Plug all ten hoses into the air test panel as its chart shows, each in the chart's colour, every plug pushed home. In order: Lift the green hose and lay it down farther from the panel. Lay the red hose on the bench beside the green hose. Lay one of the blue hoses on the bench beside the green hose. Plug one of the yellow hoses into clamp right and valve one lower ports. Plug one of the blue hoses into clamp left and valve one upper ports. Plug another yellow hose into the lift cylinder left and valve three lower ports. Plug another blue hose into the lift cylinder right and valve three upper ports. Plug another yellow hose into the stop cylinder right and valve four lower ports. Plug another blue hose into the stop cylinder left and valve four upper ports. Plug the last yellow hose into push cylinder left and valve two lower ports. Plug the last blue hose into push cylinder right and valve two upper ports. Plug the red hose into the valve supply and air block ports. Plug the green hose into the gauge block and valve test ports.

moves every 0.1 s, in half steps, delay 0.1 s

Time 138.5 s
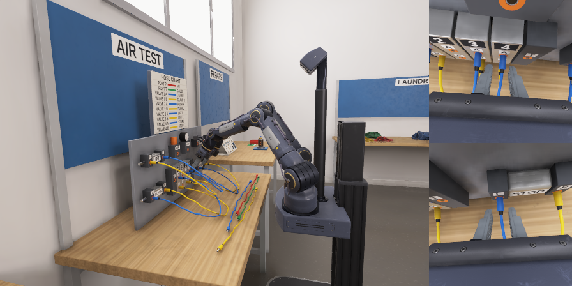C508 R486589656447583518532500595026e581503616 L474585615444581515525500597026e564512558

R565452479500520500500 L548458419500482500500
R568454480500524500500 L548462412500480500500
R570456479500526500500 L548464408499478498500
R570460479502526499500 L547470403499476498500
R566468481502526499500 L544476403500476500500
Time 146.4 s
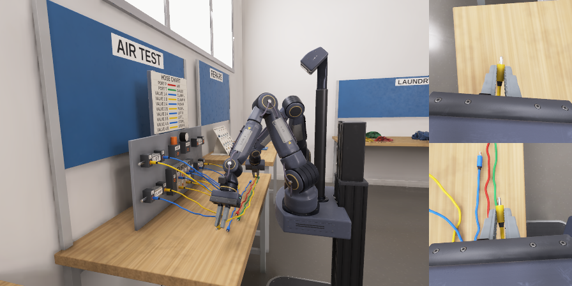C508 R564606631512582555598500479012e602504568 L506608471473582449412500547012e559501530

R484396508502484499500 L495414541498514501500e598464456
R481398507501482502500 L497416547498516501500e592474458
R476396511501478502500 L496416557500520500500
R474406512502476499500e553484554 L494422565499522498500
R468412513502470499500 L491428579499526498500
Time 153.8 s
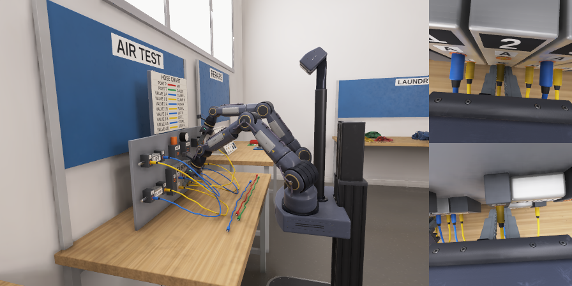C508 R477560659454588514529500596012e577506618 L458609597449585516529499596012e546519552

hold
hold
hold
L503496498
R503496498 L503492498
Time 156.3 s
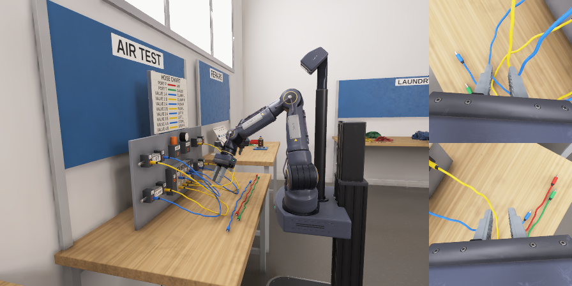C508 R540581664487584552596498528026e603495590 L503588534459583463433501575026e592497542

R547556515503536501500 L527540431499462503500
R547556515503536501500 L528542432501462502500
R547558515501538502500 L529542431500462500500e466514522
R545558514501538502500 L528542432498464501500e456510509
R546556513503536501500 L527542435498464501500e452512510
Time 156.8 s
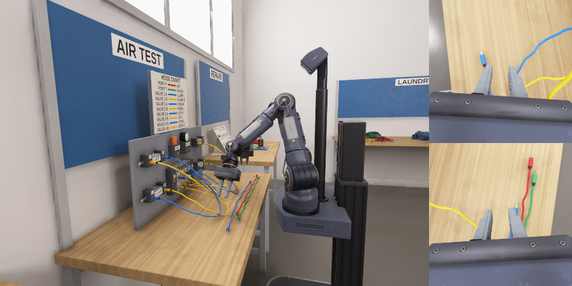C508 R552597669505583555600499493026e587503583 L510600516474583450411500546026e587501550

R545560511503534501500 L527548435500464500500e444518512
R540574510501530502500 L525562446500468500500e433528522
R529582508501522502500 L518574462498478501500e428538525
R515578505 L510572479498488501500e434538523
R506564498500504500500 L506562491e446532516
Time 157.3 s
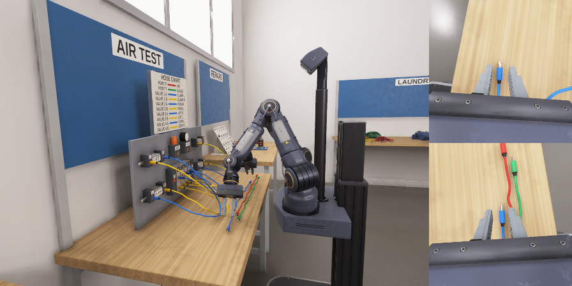C508 R562617671519582554594500467026e570515584 L516617502488582444402500521026e570508555

R502534496 L502534499
L501510502
hold
hold
hold
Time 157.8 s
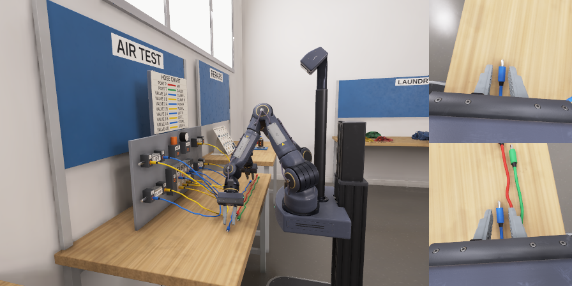C508 R562623671520582554594499466026e564520586 L516624501489582444402500520026e563512557

hold
R501498502 L500498500
L498498501
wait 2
R500500500500500500494 L502500499
R498512501501500502500 L502512499500498500500
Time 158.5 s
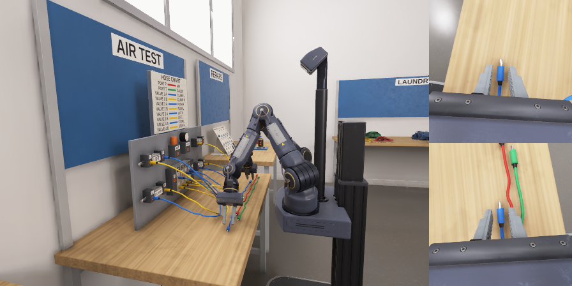C508 R562623671520582554594499466026e564520586 L515623502489582444402500520026e563512557

R498524501 L501524502500496500500
R500526500 L499524503e478514502
R502520499 L500520500e480510499
R503510498 L502510499e488506500
R502502499 Le497502502
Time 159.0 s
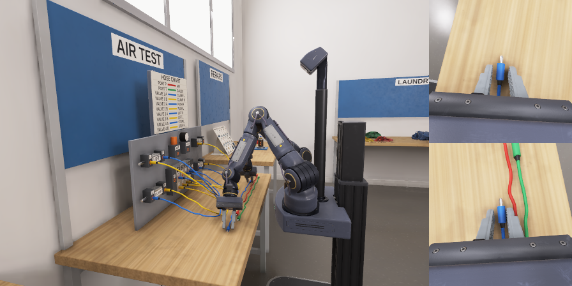C508 R561629672519582554594500466020e560523587 L515629502490582443402500518026e559516558

hold
hold
hold
hold
R502498499500500500480 L502500499500500500474
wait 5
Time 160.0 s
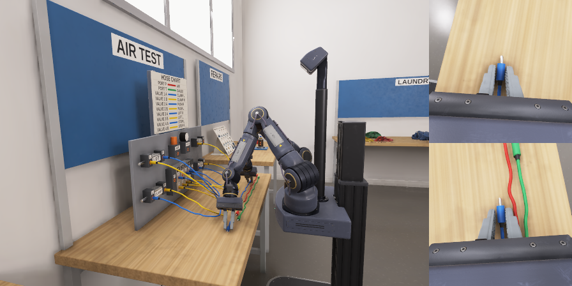C508 R561629672519582554594500466012e560523587 L515629502490582443402500518012e558516558

hold
hold
Re503496508
Re507486522
Re509480530
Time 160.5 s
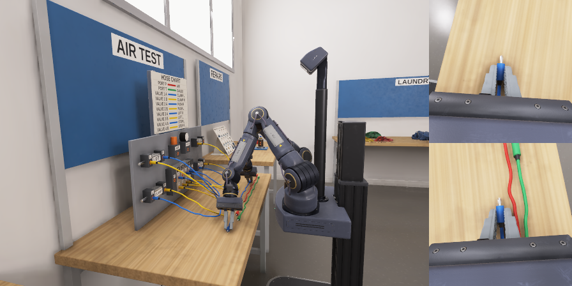C508 R561629672519582554594500466012e560523588 L515629502490582443402500518012e558516558

Re512478533
Re512480533
Re511480536
Re513480539
Re514480541
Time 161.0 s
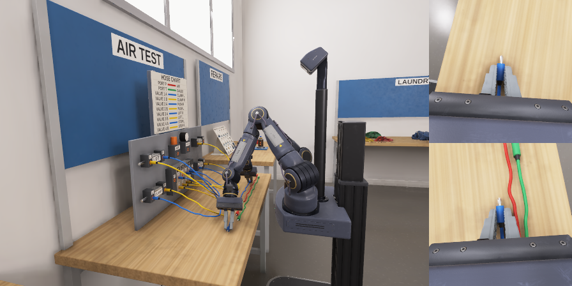C508 R561629672519582554594500466012e563517596 L515629502490582443402500518011e558516558

Re515482542
Re519482547
Re519482552
R502488499e529476548 L501486502
R502458499e550462534 L502456503
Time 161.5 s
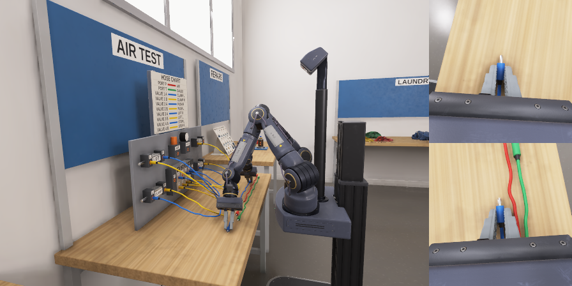C508 R561629672519582554594500466012e570510610 L515629502490582443402500518012e559515558

R499426498500498500500 L502430506500502500500
R496404498500492500500 L500414512500508500500
R493398500500488500500 L496408519500512500500
R489396502500486500500e613458535 L495408525500514500500
R488390503502484499500e614470544 L491406527500516500500
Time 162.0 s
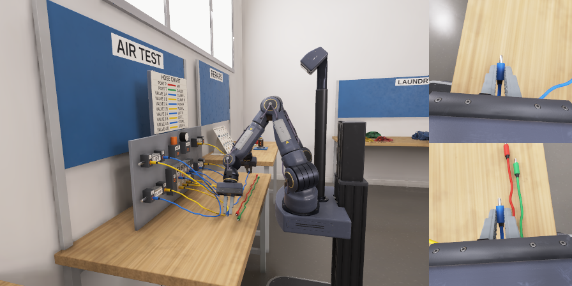C508 R559606671515582555596501472012e597496617 L514608506486582445403500525012e577501546

R488390503502482499500e604482540 L492406529500518500500
R485392503502480499500 L492408531498520501500
R481392503502476499500 L490410540498526501500
R478396502500472500500 L486412549500530500500
R475412502500468500500 L486424556500534500500
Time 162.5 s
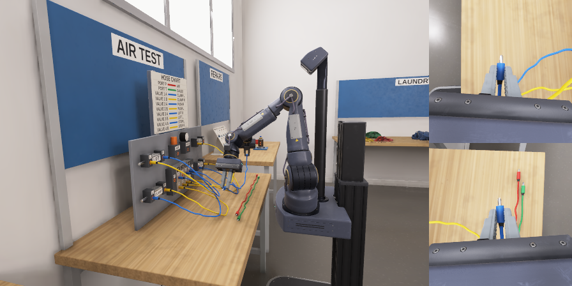C508 R555580672506582557599501489012e620494627 L512586514476582449409499542012e591495534

R471430502502464499500 L484440560498536501500
R469450503502462499500 L485458562498538501500
R471468502500462500500 L485472562500538500500
R472478501500462500500 L484480565500538500500
R474486500500464500500 L486488564500536500500
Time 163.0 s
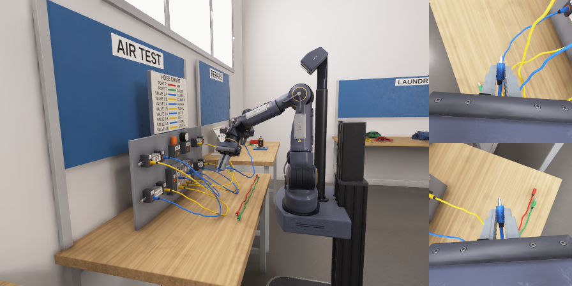C508 R548563674487582556597500523012e631496634 L508571531460582459428500570012e597492524

R472490501500464500500 L486492564500538500500
R472490501501464502500 L488490562503538501500
R474490500501464502500 L488490562503538501500
R473490498500462500500 L486490564500538500500
R473490498500464500500 L486490564500538500500
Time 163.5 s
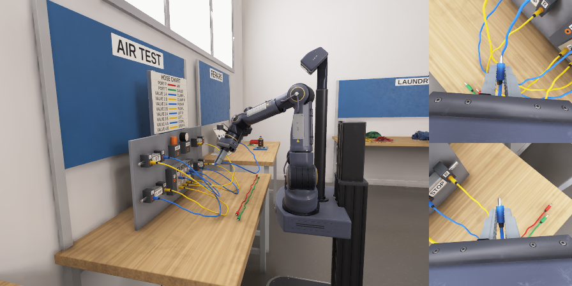C508 R540560675469582549584500554012e635498637 L504568549448582476457500590012e595492522

R474490500498464501500 L488490562500538500500
R475490497498464501500 L491490563501538502500
R475490497500464500500 L491492563503538501500
R475490497502462499500 L489490564502538499500
R473490498500462500500 L484494565500538500500
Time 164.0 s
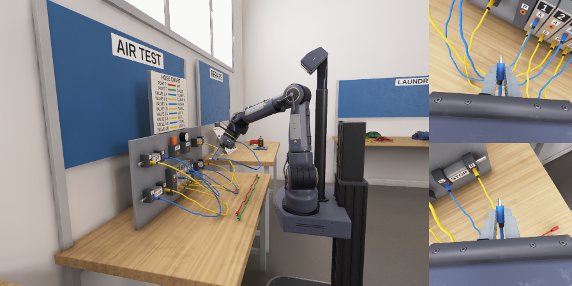C508 R531558675453582533558500582012e633497636 L501566568443582497495500600012e590492522

R465490501500464500500 L477506567501538502500
R451492505500466500500 L466524565503534501500
R437494509501472502500e409486454 L451548557502528499500
R430498514501480502500 L438566547500520500500
R431502515 L433576533500510500500
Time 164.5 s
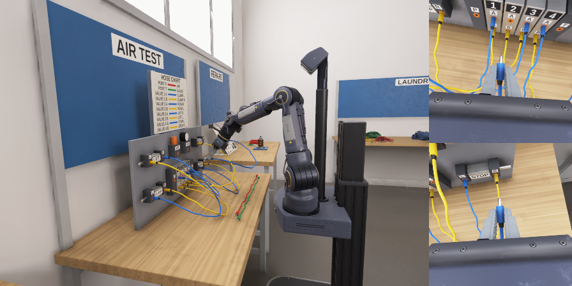C508 R520556677446582519533500594012e619494629 L493571585444582514524500597012e580494529

R433506517500496500500 L434580523
R433506514 L435574518
R436506515 L436566515
R440506515 L439546513
R453504511 L453524509
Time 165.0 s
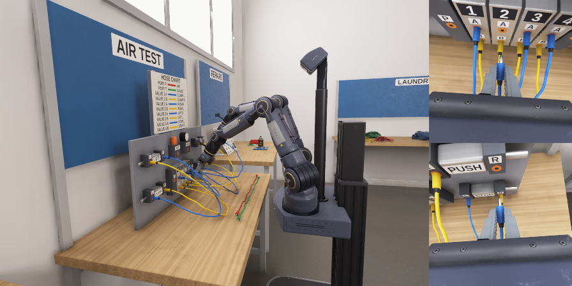C508 R501558682445582516528500596012e596498627 L474591593445582516528500596012e563505544

R479502504 L478508502
R499498498
hold
hold
hold
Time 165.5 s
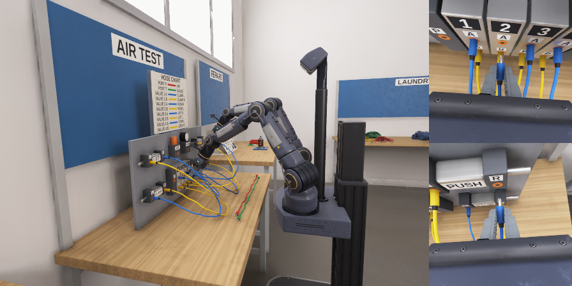C508 R495559684445582516528500596012e590501628 L468595594445582516528500596012e557509546

hold
hold
R502496496 L502500496
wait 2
L502498499
hold
R499498498497500492500 L498498501500502496500
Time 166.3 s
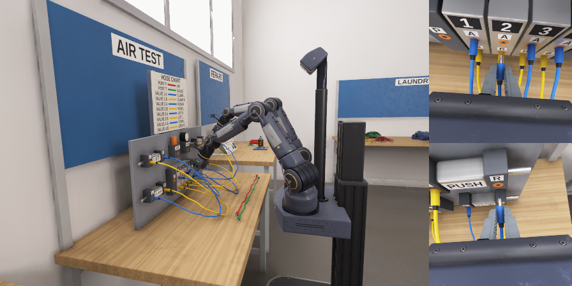C508 R495559683445582516528500596012e590501628 L468595594445582516528500596012e557509546

R493498500496500483500 L495498503497502492500
R488500500496500486500 L489500502497500492500
R488500500498500494500 L489500502
R488496503 L488498503
R485496503 L483496504
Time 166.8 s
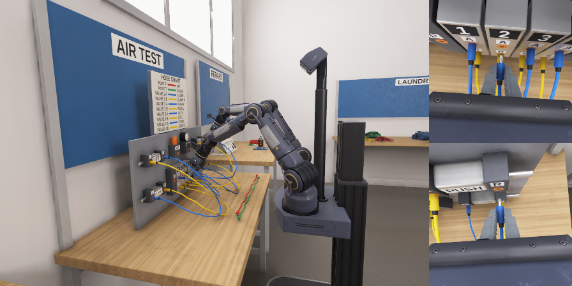C508 R492559684452587514528500596012e583504628 L466595595449585515529500596012e554510546

R483498504 L483498504
R482498502 L483498504
R483498504 L482498502
R482498502 L482498502
R479498504 L477498505
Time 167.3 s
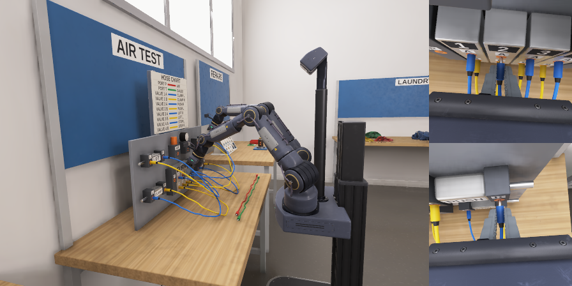C508 R488559685453587514528500596012e578508630 L461595596450585515529500596012e550513547

R475498506 L475498506
R477498505 L475498506
R477498505 L475498506
R489498502 L488498503
R499498498 L497498499
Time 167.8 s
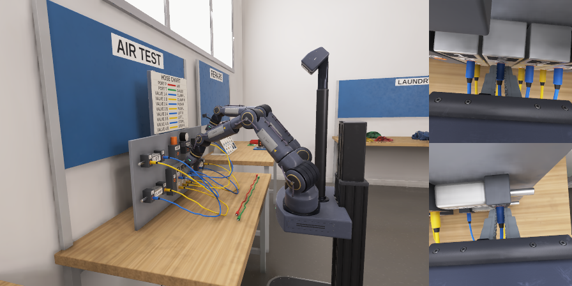C508 R485559686454588513528500596012e574511631 L459595597451586514528501596012e547516548

R503498498 L502498499
R505498497 L503498498
hold
hold
R503498498500500500514 L503498498501500502514
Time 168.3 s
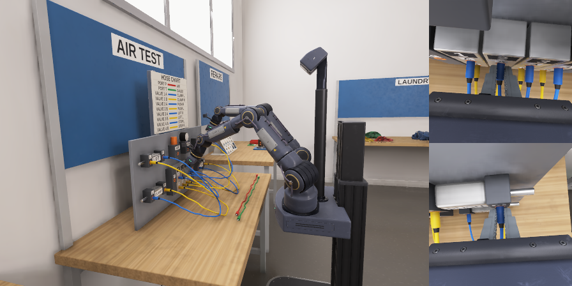C508 R485559686452587514529500596012e576509631 L459595597449585515529500596012e548515547

hold
hold
hold
hold
hold
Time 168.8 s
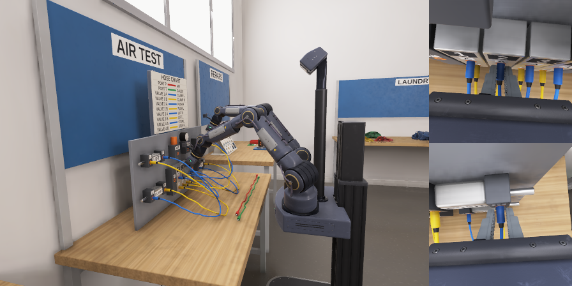C508 R486559686453587514529500596025e577509630 L459595597449584515529500596012e549514547

hold
hold
R507488496 L507488496
R523464492 L523464492
R544448491501504502500 L543442482500496500500
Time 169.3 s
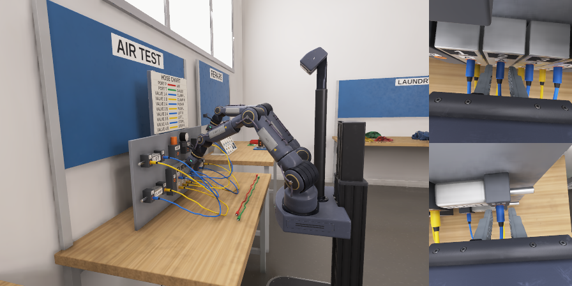C508 R486559686453587514529500596026e577509630 L460594597449585515529500596026e550514547

R569458493501512502500e553462475 L562436470500488500500
R586480497501520502500e566458470 L574442460500478500500
R598500504501528502500 L581448453498472501500
R604514510502532499500 L585456448498466501500
R602524511502534499500 L584468446500462500500
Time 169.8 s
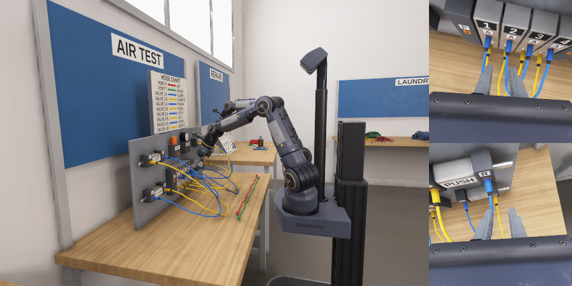C508 R505551685454586522542500591026e594498624 L476579588447584508515500599026e567502541

R599530513503536501500 L577478446500462500500
R593536516503538501500 L572490446498462501500
R585540517503538501500e538490481 L565502449498460501500
R574546519502536499500e514494474 L554514451498460501500
R568550521502536499500e496496472 L548524453497462499500
